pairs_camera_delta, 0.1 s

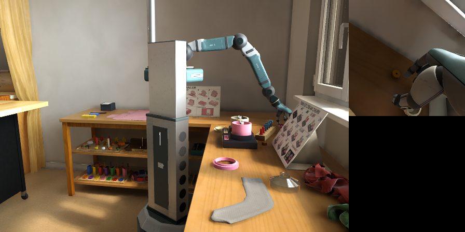R 700 47 1741, 2 95 32, 95 8 -30, 28, tips 15 17 124, 15 77 125, 6 44 73. Base. Camera 1224, -1 -98 -19

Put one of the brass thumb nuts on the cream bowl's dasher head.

position x=+45 y=+24 z=-2 rotation rx=-5.0 ry=-6.8 rz=-1.4 grip=+3 thumb thumb_x=+0 thumb_y=-2 thumb_z=+0 index index_x=+0 index_y=+0 index_z=+0 middle middle_x=+1 middle_y=+0 middle_z=+1
